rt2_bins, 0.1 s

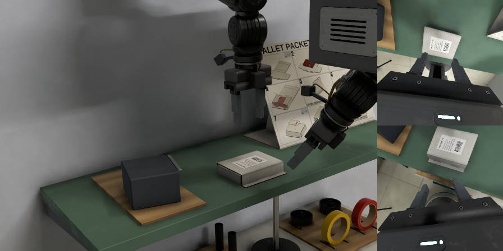R 278 51 79, 52 32 -79, 53 -85 0, 60. L 418 76 153, 0 0 -100, 1 -100 0, 60. Camera -484 818 505, 81 -51 -30, -55 -84 -5

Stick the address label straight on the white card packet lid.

1 128 128 128 128 128 128 117 128 128 128 128 128 128 117
